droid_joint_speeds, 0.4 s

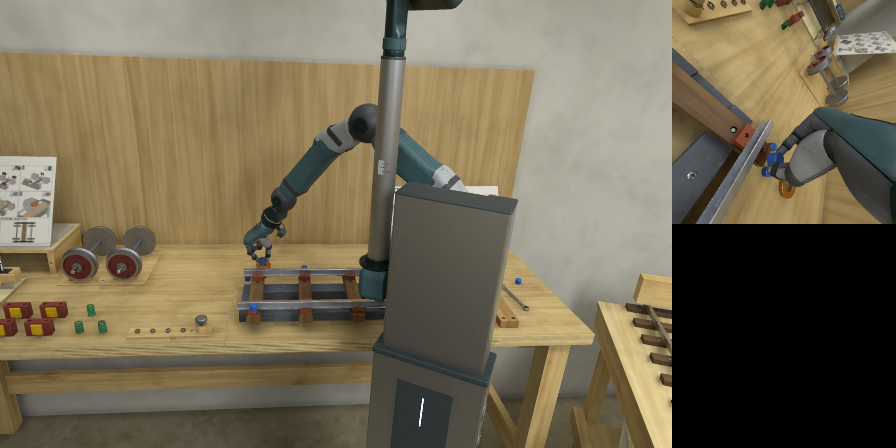R joints -88 47 93 9 -30, 90 617 102, 30 -5 -95, -36 92 -16, 6, tips 16 31 124, 15 60 125, 7 45 62. Torso joints 704. Base. Camera -1066 -182 781, 84 39 -37, 44 -90 4

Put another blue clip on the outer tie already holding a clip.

[-0.04, 0.02, -0.03, 0.00, 0.01, 1.00, 0.000, 0.000, 0.000, 0.000, 0.000, 0.000, 0.000, 0.000, 0.000, 0.000, 0.000, 0.000, 0.000]
